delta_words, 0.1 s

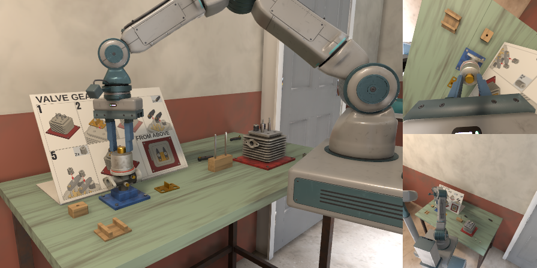R -201 195 749, 1 100 0, -97 1 23, 32. Base. Camera 336, 0 21 98, 100 0 0

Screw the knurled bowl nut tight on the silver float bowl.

R right 0 ccw 30 tipleft 1 B500500500
